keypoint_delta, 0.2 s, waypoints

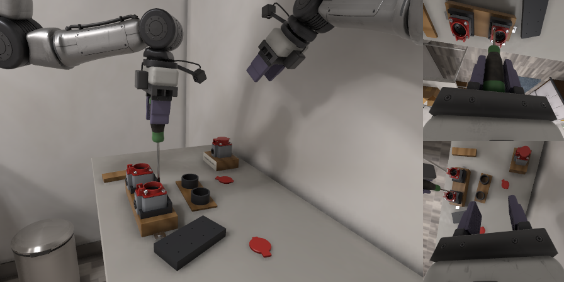R 121 26 643, -48 74 47, 70 -1 72, 50. L -113 125 561, -7 100 -4, 43 0 -90, 29. Base. Camera 372, 1 30 95, 100 -4 0

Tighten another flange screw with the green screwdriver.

R500500500 L500502496477500534523500485 B500500500
